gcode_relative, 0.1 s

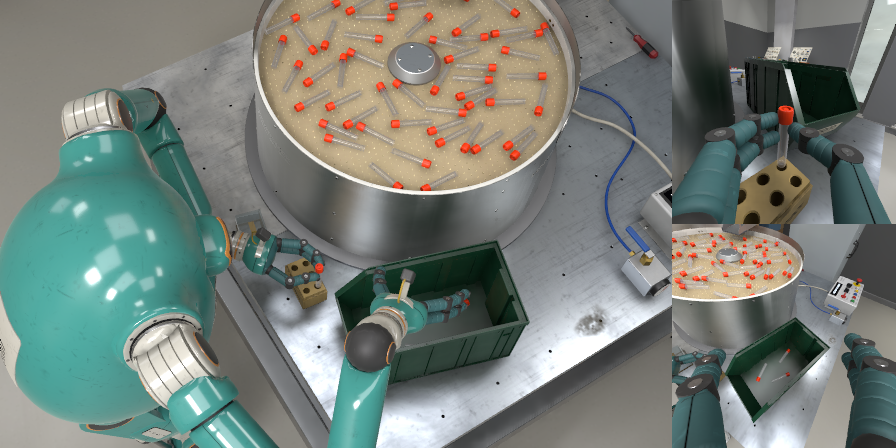R 459 -227 1105, 65 50 -57, 68 -71 15, 126, tips 0 -75 146, 12 74 147, -12 74 147. L 364 1 811, 78 -62 -8, -62 -79 3, 8, tips 0 13 145, 12 -14 146, -12 -12 146. Base. Camera 13 -798 2522, 22 45 -87, 93 -37 4

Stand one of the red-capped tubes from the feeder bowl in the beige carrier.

T2 G91 G1 X-0.1 Y0.1 Z-0.8 A0.0 B0.0 C0.0 S0.0
